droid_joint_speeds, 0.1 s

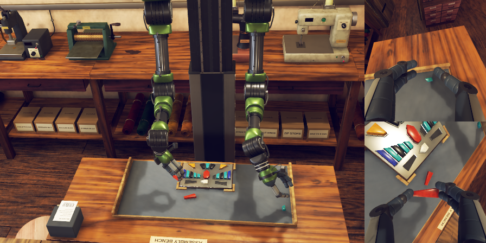R joints -4 14 82 -3 -115 -50, 539 -136 988, 13 46 -88, 63 65 43, 46, tips 0 -32 145, 12 28 146, -12 34 147. L joints -3 14 75 -33 -53 163, 623 341 999, 0 69 -72, 96 -20 -19, 34, tips 0 26 145, 12 -25 146, -12 -25 147. Torso joints 827. Base. Camera 1913 122 2356, -78 -12 -61, -10 99 -7

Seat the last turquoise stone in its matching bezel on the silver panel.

[0.08, -0.37, 0.43, 0.98, 0.02, 1.77, 0.75, 0.000, 0.000, 0.000, 0.000, 0.000, 0.000, 0.000, 0.000, 0.000, 0.00, 0.01, 0.00, 0.00, 0.00, 0.00, 0.74, 0.000, 0.000, 0.000, 0.000, 0.000, 0.000, 0.000, 0.000, 0.000, 0.000, 0.000, 0.000, 0.00]
